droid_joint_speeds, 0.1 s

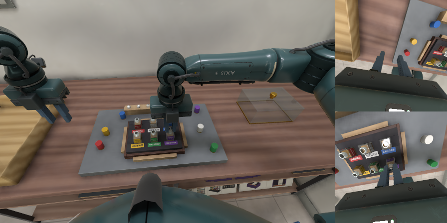R joints 92 25 -94 107 -89 86 -98, 402 -47 108, 0 0 -100, -1 -100 0, 12. L joints 95 61 -88 110 -86 95 -132, 429 278 161, 1 1 -100, -1 -100 -1, 36. Torso joints 351. Base. Camera 110 -8 481, 70 -7 -71, -10 -99 0

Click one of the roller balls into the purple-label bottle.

[0.00, 0.00, 0.00, 0.00, 0.00, 0.00, 0.00, 0.77, 0.00, 0.00, 0.00, 0.00, 0.00, 0.00, 0.00, 0.68, 0.000, 0.000, 0.000, 0.00]
